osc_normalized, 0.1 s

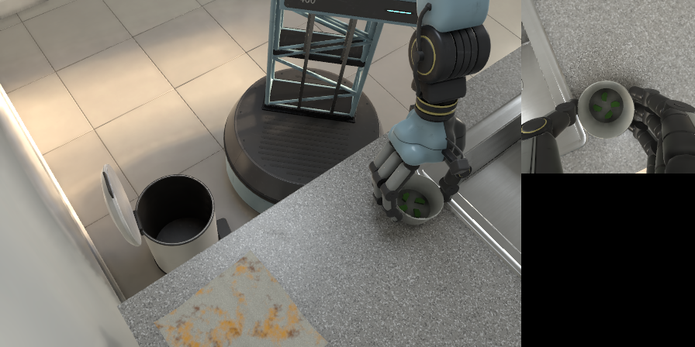R 623 187 948, 33 12 -93, 32 -95 0, 85, tips 0 -58 176, 30 43 178, 0 51 178, -30 38 178. Camera 1054 -42 1684, -50 -6 -86, -16 99 3

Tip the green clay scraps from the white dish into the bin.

[0.000, 0.000, 0.006, 0.000, 0.000, 0.000, 0.14, 0.000, 0.038, 0.000, 0.000, -0.021, 0.000, 0.000, -0.020, 0.006, 0.000, -0.020, 0.001]
